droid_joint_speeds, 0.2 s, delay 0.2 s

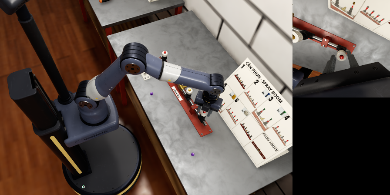R joints 30 44 59 0 77 108, 536 -280 121, 0 0 -100, 66 -75 0, 38. Torso joints 473. Base. Camera 57 -695 1130, 22 50 -84, 92 -40 0

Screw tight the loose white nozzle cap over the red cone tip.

[0.01, 0.00, 0.00, 0.00, 0.00, -2.25, 0.65, 0.000, 0.000, 0.000, 0.00]
